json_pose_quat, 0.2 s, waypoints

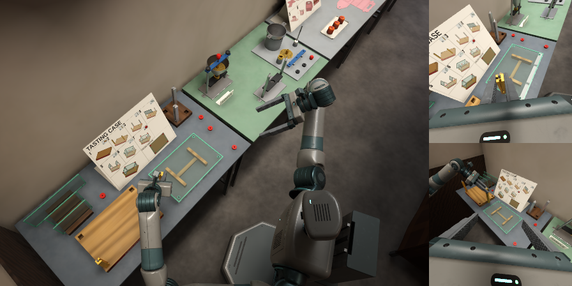R 350 -331 434, 72 34 -60, 34 -93 -12, 128. L 687 -48 227, 18 -69 -70, -97 -26 0, 20. Base. Camera 370 377 1437, 11 -47 -87, -94 -33 6
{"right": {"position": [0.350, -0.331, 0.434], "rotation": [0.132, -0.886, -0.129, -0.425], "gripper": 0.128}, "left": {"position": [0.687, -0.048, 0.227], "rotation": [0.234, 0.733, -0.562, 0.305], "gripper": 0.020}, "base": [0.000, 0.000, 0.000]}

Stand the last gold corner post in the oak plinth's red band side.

{"right": {"position": [0.350, -0.332, 0.434]}, "left": {"position": [0.687, -0.049, 0.227], "rotation": [0.233, 0.733, -0.562, 0.305], "gripper": 0.000}, "base": [-0.006, 0.035, -0.001]}
